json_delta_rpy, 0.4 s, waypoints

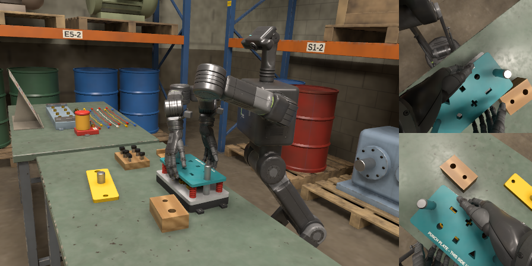R 345 156 127, -63 -2 -78, 68 48 -56, 23, tips 69 88 87, 31 122 115, 5 130 121, -20 123 115, -44 103 100. L 304 141 141, 64 43 -64, 70 1 71, 23, tips 69 -88 86, 31 -123 114, 6 -130 121, -20 -123 115, -44 -104 100. Base. Camera 531 1344 589, -18 -95 -27, -98 17 5

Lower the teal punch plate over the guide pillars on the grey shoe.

{"right": {"position": {"x": 0.5, "y": 3.0, "z": -2.3}, "rotation": {"roll": -0.9, "pitch": 2.3, "yaw": 0.4}, "grip": 0.05, "thumb": {"thumb_x": 0.1, "thumb_y": 0.1, "thumb_z": 0.1}, "index": {"index_x": -1.0, "index_y": -23.9, "index_z": 8.0}, "middle": {"middle_x": 0.1, "middle_y": -0.7, "middle_z": -0.1}, "ring": {"ring_x": 0.0, "ring_y": 0.2, "ring_z": -0.1}, "little": {"little_x": 4.5, "little_y": -17.9, "little_z": 6.4}}, "left": {"position": {"x": -3.0, "y": -0.7, "z": 3.1}, "rotation": {"roll": 0.6, "pitch": -3.2, "yaw": 0.4}, "grip": 0.09, "thumb": {"thumb_x": 0.2, "thumb_y": 0.2, "thumb_z": 0.1}, "index": {"index_x": -2.9, "index_y": 27.0, "index_z": 9.6}, "ring": {"ring_x": -0.2, "ring_y": 1.0, "ring_z": 0.0}, "little": {"little_x": 3.0, "little_y": 15.4, "little_z": 6.6}}, "base": {"forward": 0.0, "left": 0.0, "turn_left": -0.1}}
